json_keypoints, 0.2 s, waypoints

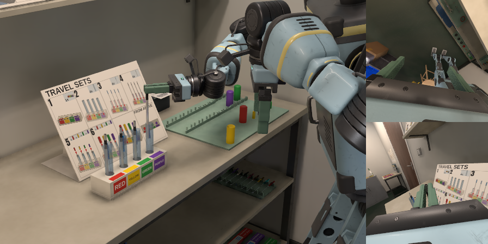R 579 -123 274, 96 29 0, 29 -96 0, 7. L 280 324 381, 0 0 -100, 0 -100 0, 110. Base. Camera 385 1348 807, 5 -92 -40, -100 -6 1
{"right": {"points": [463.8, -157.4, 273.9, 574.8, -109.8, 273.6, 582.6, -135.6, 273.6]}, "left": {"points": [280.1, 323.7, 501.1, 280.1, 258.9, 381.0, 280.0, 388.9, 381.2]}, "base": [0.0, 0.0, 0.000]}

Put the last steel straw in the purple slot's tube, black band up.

{"right": {"points": [462.9, -159.3, 258.8, 574.1, -112.3, 258.6, 581.6, -137.2, 258.6]}, "left": {"points": [279.9, 323.8, 501.1, 279.9, 259.0, 381.0, 279.9, 389.0, 381.2]}}
